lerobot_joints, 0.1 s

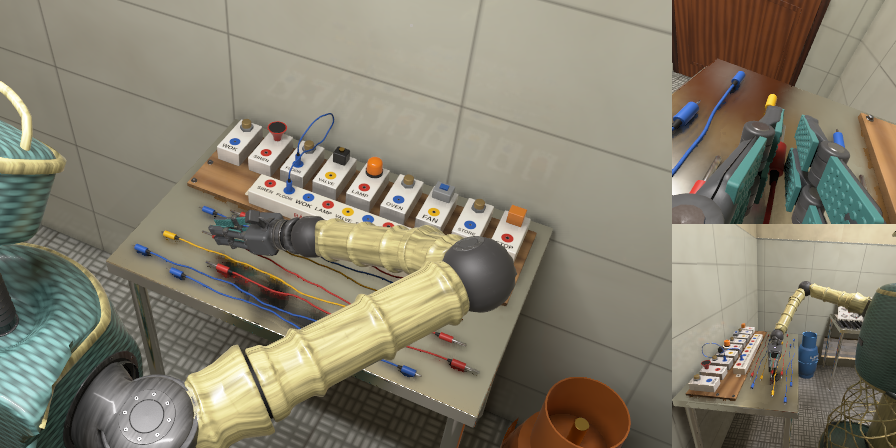R joints 102 37 51 112 23 -22 52, 640 73 915, -6 93 -37, 100 8 4, 14. Torso joints 650. Base. Camera -319 -665 2198, 62 30 -72, 47 -88 4
{"j1.pos": 101.8, "j2.pos": 37.0, "j3.pos": 51.0, "j4.pos": 112.0, "j5.pos": 22.7, "j6.pos": -21.6, "j7.pos": 51.9, "grip.pos": 12, "t1.pos": 650.5, "forward.pos": 0.0, "left.pos": 0.0, "turn_left.pos": 0.0}

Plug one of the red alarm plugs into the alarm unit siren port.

{"j1.pos": 111.7, "j2.pos": 32.9, "j3.pos": 45.6, "j4.pos": 112.0, "j5.pos": 11.6, "j6.pos": -23.4, "j7.pos": 61.6, "grip.pos": 0, "t1.pos": 649.5, "forward.pos": -0.2, "left.pos": 0.0, "turn_left.pos": 0.0}
